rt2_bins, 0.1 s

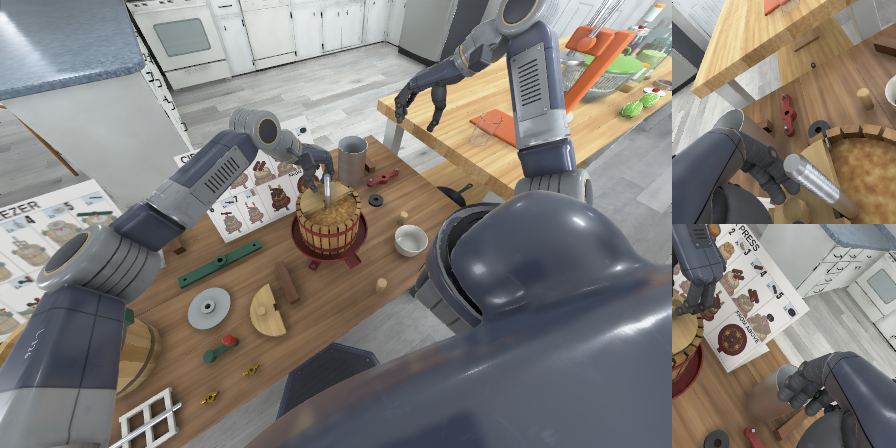R 429 -482 373, 0 -1 -100, 91 42 0, 61, tips 15 9 124, 21 83 125, 4 85 125, -12 85 122, -27 89 109. L 489 -241 241, -4 -4 -100, -22 97 -3, 21, tips 15 -26 124, 24 -63 126, 6 -63 125, -10 -43 56, -22 -42 51. Base. Head -32 54. Camera 95 -42 672, 49 -31 -82, -54 -84 0

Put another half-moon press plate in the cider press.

0 124 147 128 128 128 127 149 128 130 128 128 125 128 128 125 128 128 125 128 128 126 128 127 136 135 128 128 129 180 128 127 128 128 128 128 128 128 128 128 129 130 128 128 129 128 128 128 128 128
